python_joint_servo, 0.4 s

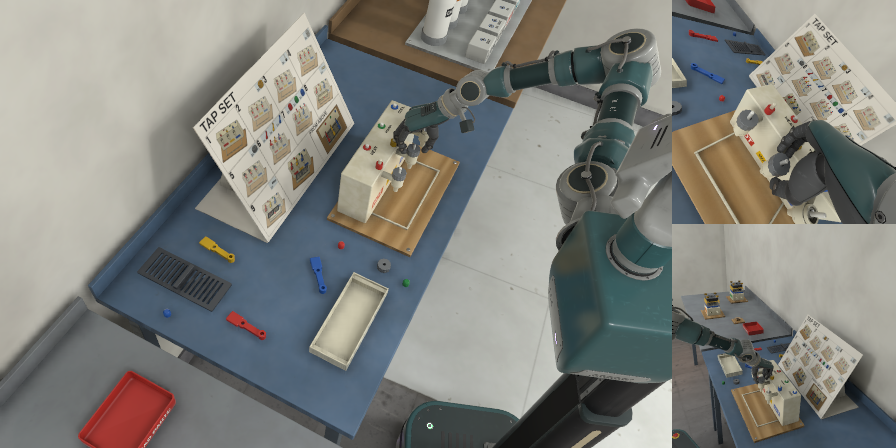R joints 62 113 -96 103 119 -23 -35, 318 -549 980, 0 0 -100, 100 5 0, 36, tips 14 21 124, 24 73 125, 6 72 125, -9 42 57, -22 42 51. Torso joints 797. Base. Camera 468 510 2042, 1 -60 -80, -99 -11 7
arm.servo_j([1.083, 1.980, -1.671, 1.792, 2.072, -0.400, -0.613])
arm.gripper.move(0.036)
arm.move_thumb(0.014, 0.021, 0.124)
arm.move_index(0.024, 0.073, 0.125)
arm.move_middle(0.006, 0.072, 0.125)
arm.move_ring(-0.009, 0.042, 0.057)
arm.move_little(-0.022, 0.042, 0.051)
torso.move(0.797)
base.move(0.000, 0.000, 0.000)

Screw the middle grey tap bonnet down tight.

arm.servo_j([1.394, 1.869, -1.822, 1.533, 2.340, -0.913, -1.390])
arm.gripper.move(0.038)
arm.move_thumb(0.014, 0.020, 0.124)
arm.move_ring(-0.010, 0.040, 0.064)
arm.move_little(-0.021, 0.040, 0.057)
